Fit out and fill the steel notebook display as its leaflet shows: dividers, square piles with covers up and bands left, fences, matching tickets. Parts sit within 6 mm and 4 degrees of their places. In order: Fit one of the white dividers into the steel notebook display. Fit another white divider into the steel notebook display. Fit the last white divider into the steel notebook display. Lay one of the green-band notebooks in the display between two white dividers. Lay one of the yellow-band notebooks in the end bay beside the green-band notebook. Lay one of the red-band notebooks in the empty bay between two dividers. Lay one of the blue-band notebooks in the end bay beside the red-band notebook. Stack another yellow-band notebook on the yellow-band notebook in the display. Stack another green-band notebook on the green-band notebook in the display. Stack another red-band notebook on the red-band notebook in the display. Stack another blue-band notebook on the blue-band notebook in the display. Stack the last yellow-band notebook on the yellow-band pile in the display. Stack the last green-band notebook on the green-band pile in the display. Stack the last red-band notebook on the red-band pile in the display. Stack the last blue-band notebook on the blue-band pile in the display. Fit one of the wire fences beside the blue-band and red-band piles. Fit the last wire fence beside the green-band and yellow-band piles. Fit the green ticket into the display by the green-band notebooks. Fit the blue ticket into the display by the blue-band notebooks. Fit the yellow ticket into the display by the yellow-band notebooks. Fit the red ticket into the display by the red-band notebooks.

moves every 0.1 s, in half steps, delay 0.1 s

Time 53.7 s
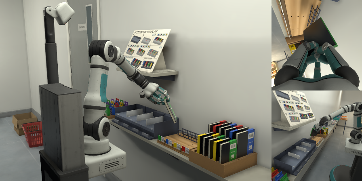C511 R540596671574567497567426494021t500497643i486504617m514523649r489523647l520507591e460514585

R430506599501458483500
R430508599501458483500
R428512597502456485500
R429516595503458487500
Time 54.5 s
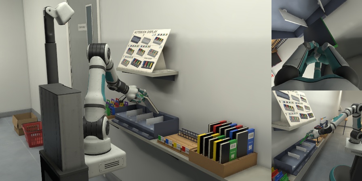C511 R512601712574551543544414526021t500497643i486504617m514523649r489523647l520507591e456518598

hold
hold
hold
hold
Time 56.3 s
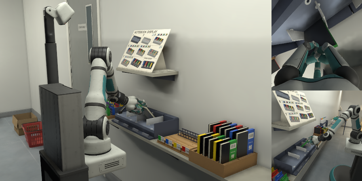C511 R509619715573549548540413529020t500498643i486504617m514523649r489522647l520507591e456522607

R474544480505500495500
R479548483503500495500
R484550486503500497500
R489550489503500497500
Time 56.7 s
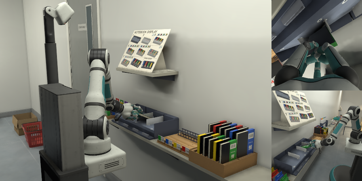C511 R503629711575544550535410526019t500496644i486504617m514522649r490521645l520507591e454525612

R492546492501500498500
R494540493501500498500
R496530495
R499516496
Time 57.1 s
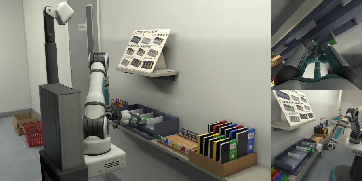C511 R501638709576541550533409524020t500493646i486504617m513521648r491520645l520507591e453530619

R499504498
hold
hold
Rt500501499m502502500r497501499
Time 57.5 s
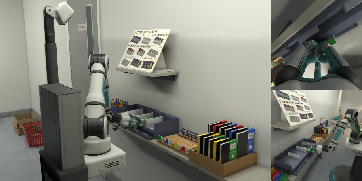C511 R501641709577539550532408523021t500493646i486504617m513522648r492521645l520507591e452532621

Rt500487503m504504499r494504499
Rm506504499r493503499
Rt500487502m507504499r492503499
R501498498t500487502m503501500r495505502
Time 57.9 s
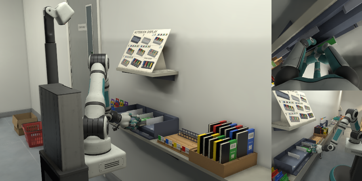C511 R500641709576540550532408524033t500483648i486504617m517525647r486523644l520507591e452532620

Rt500487501m499499500r498504502
Rt500487501
Rt500487500m497498500r501501501
Rt500487499r501500500
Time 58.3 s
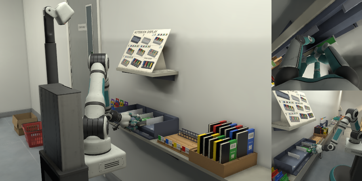C511 R500641709576541550533409524041t500476647i486504617m517525647r483527646l520507591e453531620

Rt500484501
Rt500482505
Rt500489506
Rt500501504
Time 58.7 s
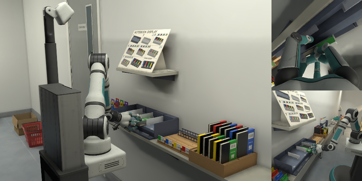C511 R500640709576540550533409524044t500471646i486504617m516524647r484527646l520507591e453531620

R493506491t500509501
R479502483t500512500
R474488480t500508500
R482468486t500499500m501501500r500499500
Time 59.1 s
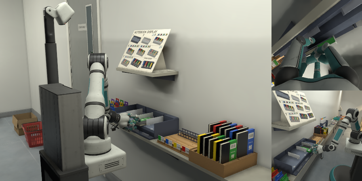C511 R497641707576541550533409524037t500480648i486504617m516524647r484527646l520507591e451531619

R497462497t500494500r499498501
R510466506m502501499
R520476513t500497499
R528488517
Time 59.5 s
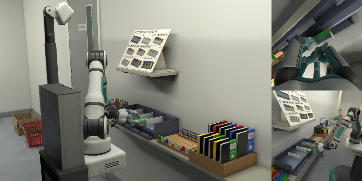C511 R497634707576541550533409524040t500476648i486504617m517524647r483526647l520507591e451527615

R533496522t500500498
R535498521
R532498518t500501498
R524498512t500502499
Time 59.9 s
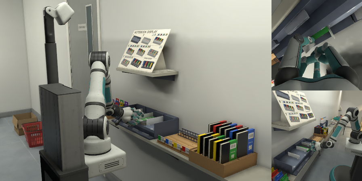C511 R505633712576541550533409524041t500476646i486504617m518525646r483525647l520507591e454528616

R515496508
Rt500502501
Rt500503502
Rt500503503
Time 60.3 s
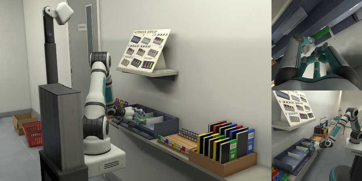C511 R506633713576542550533409525041t500476646i486504617m518525646r483525647l520507591e455529617

hold
R497492497
R476482482504502499500t500502500
R473474462503510503500t500501497
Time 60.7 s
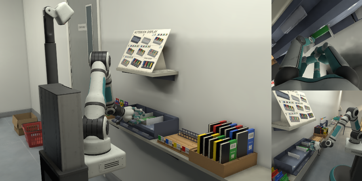C511 R505632712576541550534409524040t500478648i486504617m518525646r483525647l520507591e455528616

R490468449501524512500t500498498
R519466434500536521500t500497499
R548460418498544523500
R566458402498548521500
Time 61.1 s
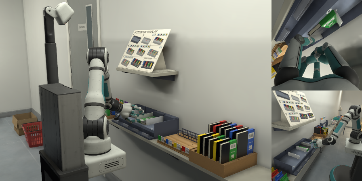C511 R506626700580550535547413515041t500476646i486504617m518525646r483525647l520507591e453523608

R573460398498548521500
R575464398498546521500
R580466399497546519500
R581472398497546519500
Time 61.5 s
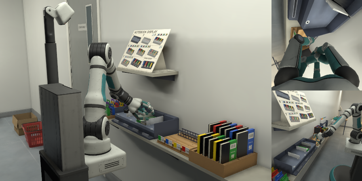C511 R522618677578563506563422497041t500476647i486504617m518525646r483525647l520507591e458517595

R583476398497544519500
R586480399499542519500
R586484399501540518500
R586486399503540518500
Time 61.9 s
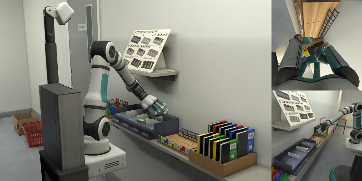C511 R540614655566573483570432476041t500476647i486504617m518525646r483525647l520507591e462515587

R586486399503538518500
R583486398505536517500
R583488396506536515500
R580488394506534515500
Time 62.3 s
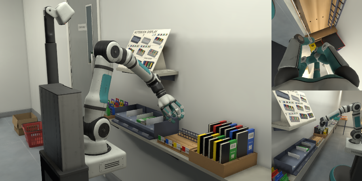C511 R558612632548582469568443454041t500476647i486504617m518525646r483525647l520507591e468514583

R580488394508532514500
R578488393510532512500
R575488392511530511500
R571490397513526509500
